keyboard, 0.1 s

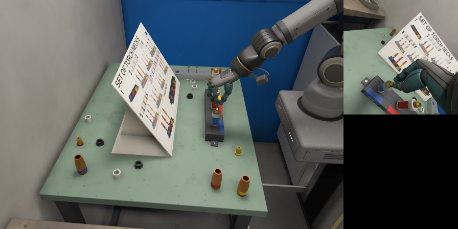R 143 490 646, 0 100 0, -100 0 9, 1, tips 12 31 105, 19 43 106, 5 47 106. Base. Camera 627, 0 64 77, 100 0 0

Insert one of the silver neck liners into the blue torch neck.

> f1 x1
